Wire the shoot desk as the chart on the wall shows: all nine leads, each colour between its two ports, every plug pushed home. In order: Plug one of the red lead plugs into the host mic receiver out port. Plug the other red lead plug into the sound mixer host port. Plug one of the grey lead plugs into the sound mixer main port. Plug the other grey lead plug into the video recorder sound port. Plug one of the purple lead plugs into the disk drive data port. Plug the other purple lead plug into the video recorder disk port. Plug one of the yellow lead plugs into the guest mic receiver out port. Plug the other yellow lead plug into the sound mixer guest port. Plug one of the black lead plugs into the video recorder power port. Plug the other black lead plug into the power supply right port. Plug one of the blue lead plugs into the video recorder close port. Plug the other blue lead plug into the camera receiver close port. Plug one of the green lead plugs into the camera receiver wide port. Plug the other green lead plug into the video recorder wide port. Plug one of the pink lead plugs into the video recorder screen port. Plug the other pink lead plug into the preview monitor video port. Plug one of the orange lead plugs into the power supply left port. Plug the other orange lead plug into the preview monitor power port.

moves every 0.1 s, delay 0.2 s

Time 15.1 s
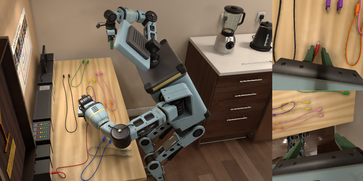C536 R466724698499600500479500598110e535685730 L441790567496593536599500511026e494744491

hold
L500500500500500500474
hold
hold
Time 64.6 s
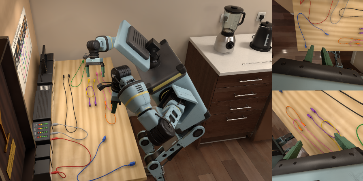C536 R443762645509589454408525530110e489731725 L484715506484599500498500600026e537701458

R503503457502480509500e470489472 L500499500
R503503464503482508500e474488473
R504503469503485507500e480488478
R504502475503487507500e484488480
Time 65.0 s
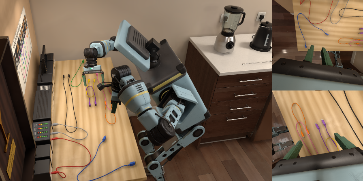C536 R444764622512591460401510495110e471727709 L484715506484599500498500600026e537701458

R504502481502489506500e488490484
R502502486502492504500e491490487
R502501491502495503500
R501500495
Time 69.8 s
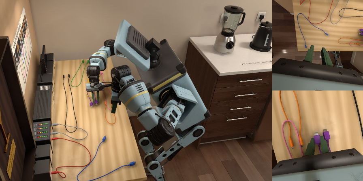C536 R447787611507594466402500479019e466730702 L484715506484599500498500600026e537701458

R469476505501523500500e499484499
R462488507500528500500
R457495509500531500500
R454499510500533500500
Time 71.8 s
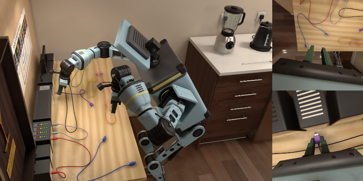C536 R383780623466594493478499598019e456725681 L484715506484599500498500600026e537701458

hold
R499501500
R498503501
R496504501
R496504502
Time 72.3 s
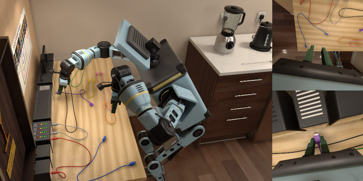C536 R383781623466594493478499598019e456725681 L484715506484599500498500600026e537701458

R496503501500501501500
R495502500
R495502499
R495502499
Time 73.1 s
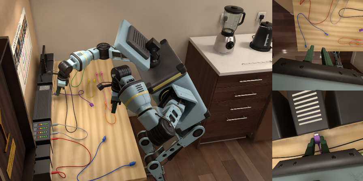C536 R379783623466594493479499598019e455727678 L484715506484599500498500600026e537701458

R493499498
R491499498
R490499498
R491499498
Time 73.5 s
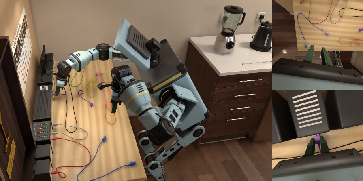C536 R378783623467594494479499598019e455727676 L484715506484599500498500600026e537701458

R490499498
hold
hold
R495500499e501497505
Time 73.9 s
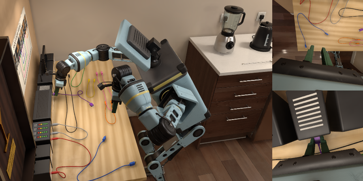C536 R377783623468595494479499598019e455727674 L485715507484599500498500600026e537701458

R499500500e503496510
R500500500
hold
R500500499
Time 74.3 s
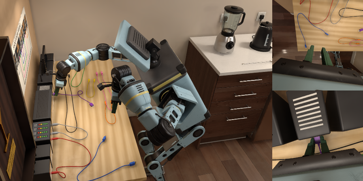C536 R377783623466594493479499598019e455726676 L484715506484599500498500600026e537701458

hold
R500500499499499500514
R500500500499499500512
R500500500500500500500
hold
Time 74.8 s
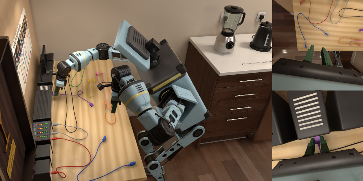C536 R377783623466594492478500598031e455726677 L484715506484599500498500600026e537701458

hold
hold
R501498501
R504488499500497500500
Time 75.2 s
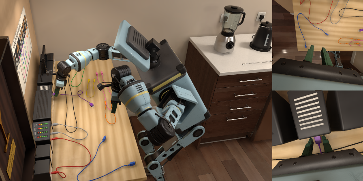C536 R377783623466594493479500598031e455726676 L484715506484599500498500600026e537701458

R508477497500492500500
R516470495500485500500
R523471493500478500503
R528482491500472500500e507492519
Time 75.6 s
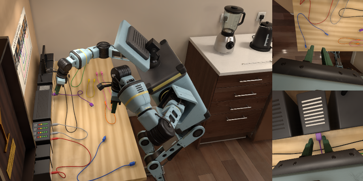C536 R380776622466594490470500596031e455724678 L484715506484599500498500600026e537701458

R531493489500469499500e509497520
R534499489500467499500e507502517
R536501489500465499500e508505517
R537500489500464499500e507504514
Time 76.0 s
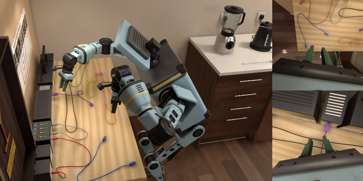C536 R393770618473594477434499575034e458721687 L484715506484599500498500600026e537701458

R537501489500464499500e505506510
R537501490500464500500e504505508
R537500490500464500500e502503504
R537500491500465499500e501503502
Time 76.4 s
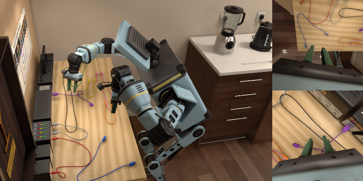C536 R409770614489594467405500531034e461723693 L484715506484599500498500600026e537701458

R537500491500465499500e500503500
R536502492500466499500e499503498
R533504492500468500500
R529513493500474500500
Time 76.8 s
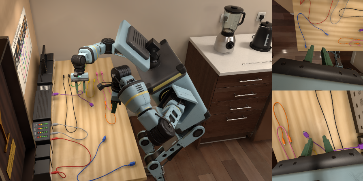C536 R425770611507594466402500478034e462724694 L484715506484599500498500600026e537701458

R525520495500480500500
R519523496500486499500
R513521497500491500500
R506513499500496500500
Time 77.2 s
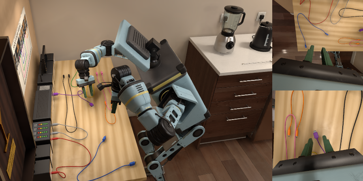C536 R437776609518594471416500445034e461728693 L484715506484599500498500600026e537701458

R502504500
hold
hold
R500510499
R500520498
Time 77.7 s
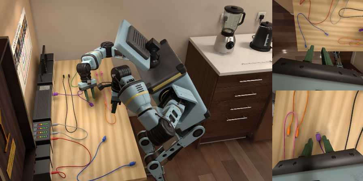C536 R439781608520594472420500441034e461731693 L484715506484599500498500600026e537701458

R500521498e499507497
R500517499e500503500
R500514500
R501513500
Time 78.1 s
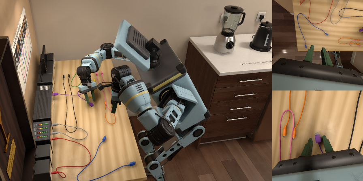C536 R439787607521594472419500441034e461733692 L484715506484599500498500600026e537701458

R501508500
R500503500
R500502500500500500466
hold
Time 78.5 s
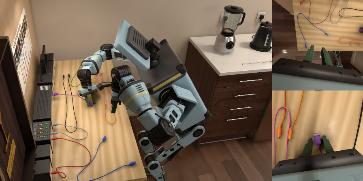C536 R440792607520594472419500441034e461735692 L484715506484599500498500600026e537701458

hold
hold
hold
hold
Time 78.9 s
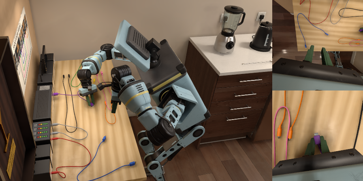C536 R440792608520594472419500441019e461735692 L484715506484599500498500600026e537701458

R497488499500505500500
R493473498500510500500
R489458498500515500500
R485454499500520500500
R479465498500525500500e500481501
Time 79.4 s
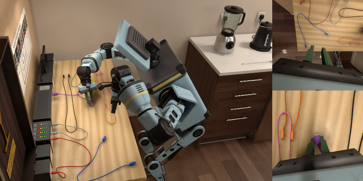C536 R438784607517594470414500449019e461733693 L484715506484599500498500600026e537701458

R474481498500529499500e500486500
R469492498500533500500e499492498
R466497498500536500500e498495496
R465498498500538500500e496495492
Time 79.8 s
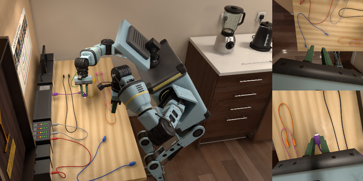C536 R426771606503594466400500493019e461725693 L484715506484599500498500600026e537701458

R465498499500538501500e495495490
R465498499500538501500e494494487
R466498500500538501500e494492485
R466498500500538501500
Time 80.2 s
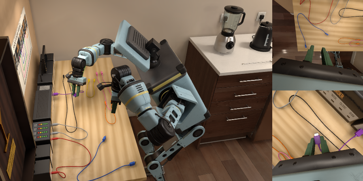C536 R413771605486594468409500542019e459723690 L484715506484599500498500600026e537701458

R466498500499537501500
R469502501500534501500
R473506501500529501500
R478513501500523500500
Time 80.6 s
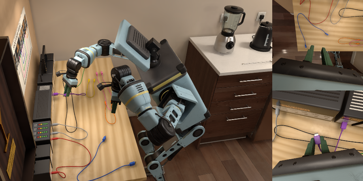C536 R397770605469593482449500586019e456721679 L484715506484599500498500600026e537701458

R483519501500517500500
R487522500500511501500e497506488
R490520500500508501500
R494511500
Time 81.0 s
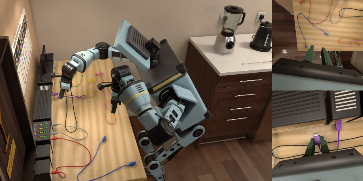C536 R389778605465593491474500597019e454723671 L484715506484599500498500600026e537701458

hold
R500500500500500500500
hold
hold
R499502500
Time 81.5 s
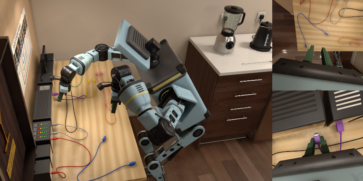C536 R387781605465593492478500598019e454724670 L484715506484599500498500600026e537701458

R497503500
R496504501500500501500
R495504501
R495503501
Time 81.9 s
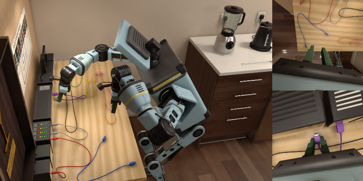C536 R386782605464593492478500598019e453725669 L484715506484599500498500600026e537701458

R495502499
R495502499
R495501499
R495500499
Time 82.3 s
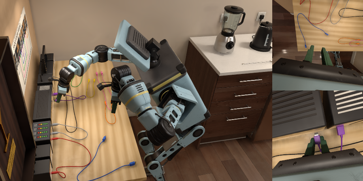C536 R384783605464593492478500598019e453726668 L484715506484599500498500600026e537701458

R495500499
R494499499
R493499499
R492499498
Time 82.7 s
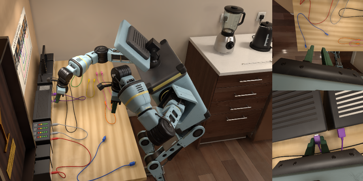C536 R382783604465593493478500598019e453727665 L484715506484599500498500600026e537701458

R491499498
R490499498
R490499498
hold
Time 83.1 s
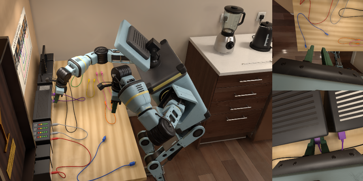C536 R381783604466594493479499598019e453727663 L484715507484599500498500600026e537701458

R490499498499500503500
hold
hold
R495500499
R500500500
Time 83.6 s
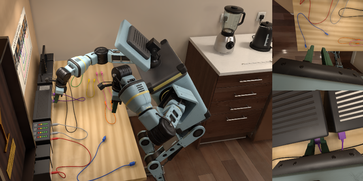C536 R381783604466594493479499598019e453727662 L485715507484599500498500600026e537701458

R501500500
hold
hold
hold
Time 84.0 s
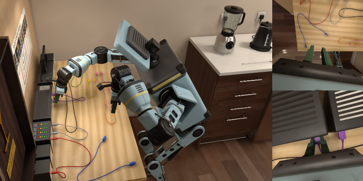C536 R381783604464593492479500598019e453727665 L484715506484599500498500600026e537701458

R500500500500500500515
R500500500500500500512
hold
hold
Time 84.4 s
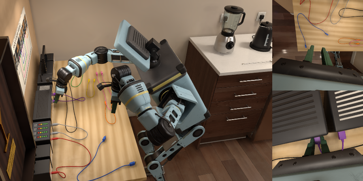C536 R381783604464593492479500598027e453727665 L484715506484599500498500600026e537701458

R500500500
hold
R501498500
R503487501
R506474504
R514460509500499499500e502477515
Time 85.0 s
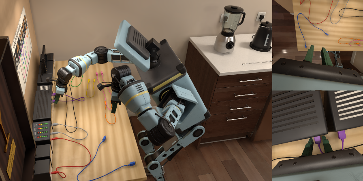C536 R382782604464593492479500598031e453727665 L484715506484599500498500600026e537701458

R523453513501498497500e507474524
R534454519501497496500e510475532
R542460524501496495500e513479538 Le500500500
R546463526501496495500e517482540
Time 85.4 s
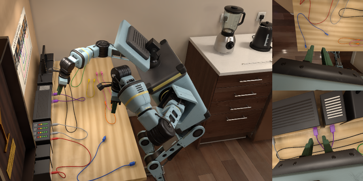C536 R389765608466594492477500597031e454719672 L484715506484599500498500600026e537701458

R548464527501496495500e518484537
R549464527501496495500e519485534
R549464527502496494500e520486531
R548464527502495494500e521486529
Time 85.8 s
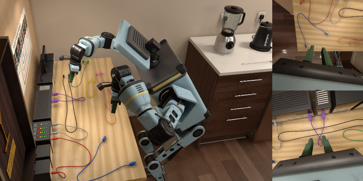C536 R411747622473596491470500595031e462709692 L484715506484599500498500600026e537701458

R548464528502495495500
R549464528502496495500
R549464527502496494500
R547464526502496494500
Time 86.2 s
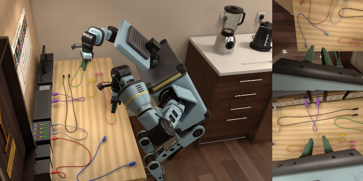C536 R428733632478597492465500594031e469705702 L484715506484599500498500600026e537701458

R543467525502496495500e520489516
R534475520502497496500e517489512
R524483513501498497500e511494508
R512491506
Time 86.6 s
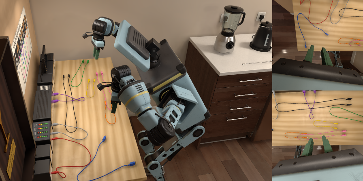C536 R447718644485599494459500591031e478700711 L484715506484599500498500600026e537701458

hold
hold
hold
hold
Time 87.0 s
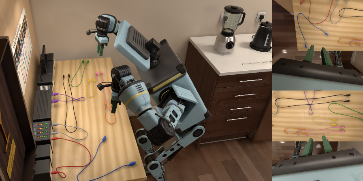C536 R452715646487599494458500591031e481699713 L484715506484599500498500600026e537701458

B500497495
B501491485
B503484473
B504477463
B505472454
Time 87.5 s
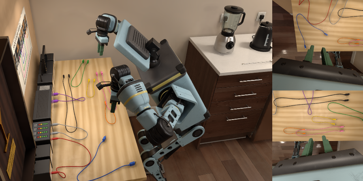C536 R452715649487599495460500592031e482699716 L482715509484599500500500600026e534701460

B505469448
B506467444
B506465442
B505466443
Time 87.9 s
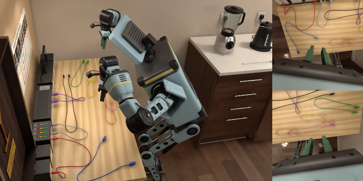C536 R456715679486599496474500597031e498699744 L464715536484599503515500599026e505701483

B505467446
B505470450
B504474456
B504480465
